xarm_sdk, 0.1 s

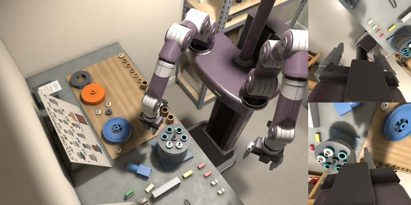R 476 17 188, 0 0 -100, 45 -89 0, 27. L 234 411 320, 0 0 -100, 53 -85 0, 94. Base. Camera 806 540 1313, -31 -47 -82, -85 53 1
right.set_servo_cartesian([476.2, 17.1, 187.9, -179.8, -0.1, 27.0])
right.set_gripper_position(240)
left.set_servo_cartesian([233.8, 411.3, 320.2, -179.9, -0.3, 32.0])
left.set_gripper_position(850)
base.move(0.0, 0.0, 0.0)

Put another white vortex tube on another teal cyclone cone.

right.set_servo_cartesian([486.1, -36.4, 171.6, -180.1, -0.4, 20.0])
left.set_servo_cartesian([233.9, 411.2, 320.2, -179.8, -0.3, 32.0])
